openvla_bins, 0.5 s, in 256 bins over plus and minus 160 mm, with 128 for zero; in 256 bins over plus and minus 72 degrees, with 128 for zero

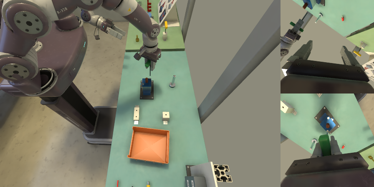R 56 -149 738, 6 54 84, -83 -45 34, 24. L -115 -367 833, 88 43 18, 9 -54 83, 94. Base. Camera 1602, -6 -53 -85

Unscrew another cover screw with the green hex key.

128 131 130 134 184 216 0 128 128 128 128 128 128 255 128 128 128
